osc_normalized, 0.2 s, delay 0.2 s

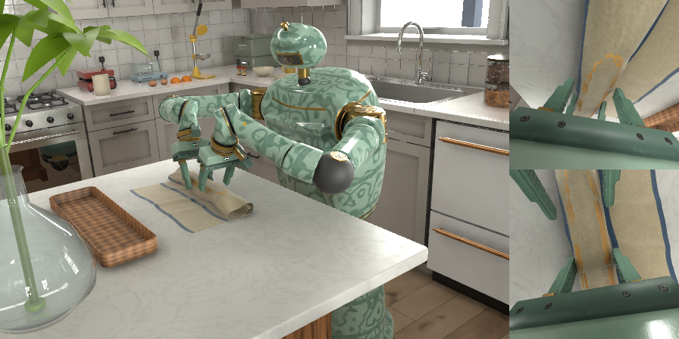R 492 -28 33, 9 43 -90, 100 0 10, 59. L 489 54 55, 3 -44 -90, 100 1 3, 67. Base. Camera 1074 1154 514, -52 -79 -33, -83 56 -5

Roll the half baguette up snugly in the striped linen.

[0.004, -0.003, 0.026, -0.004, 0.459, -0.011, 0.02, -0.014, -0.059, -0.020, -0.001, -0.372, 0.002, -0.13, 0.000, 0.000, 0.000]
